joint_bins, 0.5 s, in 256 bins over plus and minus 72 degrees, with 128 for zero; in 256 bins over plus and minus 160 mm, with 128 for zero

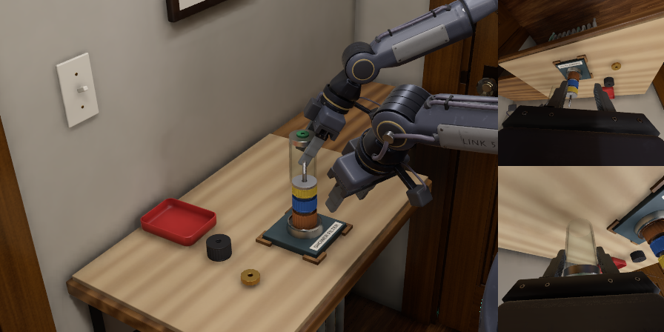R joints -24 33 -5 88 -17 37 -2, 582 -43 965, 44 24 -86, -48 87 0, 57. L joints -13 -12 -7 114 -7 52 -25, 393 211 1051, 44 -29 -85, 50 86 -3, 48. Torso joints 436. Camera 92 1058 1627, 43 -76 -50, -88 -47 -5

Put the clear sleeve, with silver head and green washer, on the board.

128 128 128 128 128 128 128 123 126 126 128 130 129 128 121 112 128
